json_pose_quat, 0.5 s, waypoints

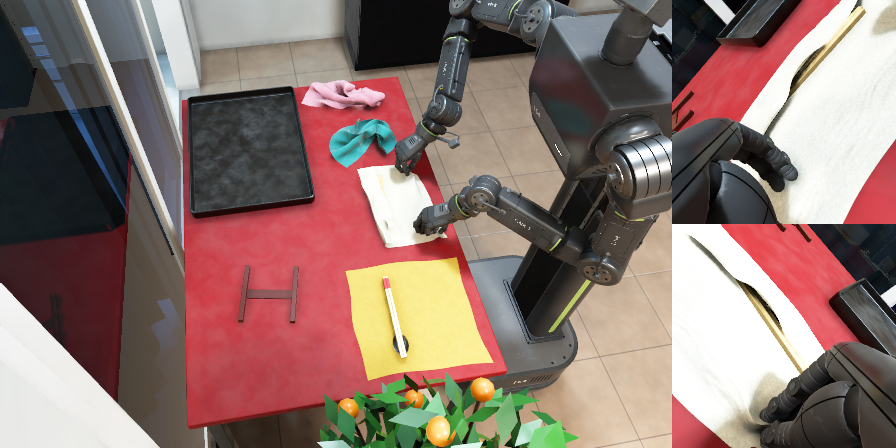R 335 -230 14, 0 0 -100, 97 26 0, 0, tips 12 30 106, 21 40 105, 6 42 107, -9 36 47, -18 35 42. L 320 -24 13, 0 0 -100, -97 26 0, 35, tips 12 -13 104, 20 -60 105, 5 -61 105, -8 -34 55, -18 -33 50. Base. Camera 705 749 1161, -10 -58 -81, -99 16 1
{"right": {"position": [0.335, -0.230, 0.014], "rotation": [0.000, -0.610, -0.792, 0.000], "gripper": 0.000, "thumb": [0.012, 0.030, 0.106], "index": [0.021, 0.040, 0.105], "middle": [0.006, 0.042, 0.107], "ring": [-0.009, 0.036, 0.047], "little": [-0.018, 0.035, 0.042]}, "left": {"position": [0.320, -0.024, 0.013], "rotation": [0.001, 0.608, -0.794, 0.002], "gripper": 0.035, "thumb": [0.012, -0.013, 0.104], "index": [0.020, -0.060, 0.105], "middle": [0.005, -0.061, 0.105], "ring": [-0.008, -0.034, 0.055], "little": [-0.018, -0.033, 0.050]}, "base": [0.000, 0.000, 0.000]}

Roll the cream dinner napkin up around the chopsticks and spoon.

{"right": {"position": [0.334, -0.230, 0.012], "rotation": [0.001, -0.610, -0.792, 0.000], "thumb": [0.014, 0.048, 0.100], "index": [0.018, 0.034, 0.103], "middle": [0.005, 0.034, 0.103], "little": [-0.018, 0.034, 0.043]}, "left": {"position": [0.321, -0.024, 0.010], "rotation": [0.000, 0.608, -0.794, 0.003], "gripper": 0.019, "thumb": [0.013, -0.021, 0.105], "index": [0.020, -0.051, 0.105], "middle": [0.005, -0.051, 0.105], "little": [-0.018, -0.033, 0.049]}}
